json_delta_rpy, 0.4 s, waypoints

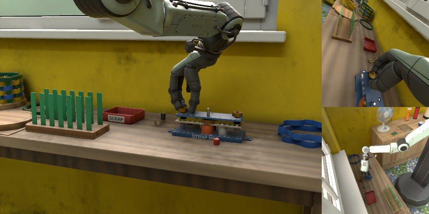R 622 -321 79, 0 0 -100, 78 63 0, 30, tips 19 31 148, 30 79 149, 8 81 150, -13 48 80. Camera -351 -340 304, 97 9 -23, 9 -100 0

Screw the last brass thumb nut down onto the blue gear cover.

{"arm": {"position": {"x": -3.5, "y": 6.7, "z": -0.4}, "rotation": {"roll": 0.0, "pitch": 0.0, "yaw": -0.2}, "grip": 0.27, "thumb": {"thumb_x": 0.0, "thumb_y": 0.2, "thumb_z": 0.0}, "index": {"index_x": 0.6, "index_y": 1.5, "index_z": 0.4}, "middle": {"middle_x": 0.0, "middle_y": 0.3, "middle_z": 0.1}, "ring": {"ring_x": 0.0, "ring_y": 0.1, "ring_z": -0.6}}}
